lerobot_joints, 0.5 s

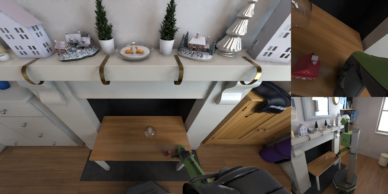R joints -10 17 62 -26 35, 329 -344 -2, -10 5 -99, 88 -47 -11, 3, tips 17 33 106, 18 58 108, 7 44 69, -10 40 62. Torso joints 644. Base. Head -14 45. Camera 129 -20 932, 69 -17 -70, -25 -97 0
{"j1.pos": -10.1, "j2.pos": 17.4, "j3.pos": 62.5, "j4.pos": -26.3, "j5.pos": 35.3, "grip.pos": 3, "thumb_x.pos": 17.5, "thumb_y.pos": 33.3, "thumb_z.pos": 106.0, "index_x.pos": 18.4, "index_y.pos": 57.9, "index_z.pos": 107.6, "middle_x.pos": 6.5, "middle_y.pos": 43.9, "middle_z.pos": 69.4, "ring_x.pos": -9.8, "ring_y.pos": 40.1, "ring_z.pos": 61.6, "t1.pos": 643.5, "forward.pos": 0.0, "left.pos": 0.0, "turn_left.pos": 0.0, "pan.pos": -14.3, "tilt.pos": 44.8}

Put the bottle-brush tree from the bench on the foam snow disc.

{"j1.pos": -11.5, "j2.pos": 17.9, "j3.pos": 66.1, "j4.pos": -28.6, "j5.pos": 35.9, "grip.pos": 0, "thumb_x.pos": 17.5, "thumb_y.pos": 35.6, "thumb_z.pos": 104.7, "index_x.pos": 18.9, "index_y.pos": 54.4, "index_z.pos": 106.5, "middle_x.pos": 6.5, "middle_y.pos": 43.9, "middle_z.pos": 67.0, "ring_x.pos": -9.8, "ring_y.pos": 41.9, "ring_z.pos": 59.1, "t1.pos": 643.5, "forward.pos": 0.0, "left.pos": 0.0, "turn_left.pos": 0.0, "pan.pos": -14.2, "tilt.pos": 44.7}
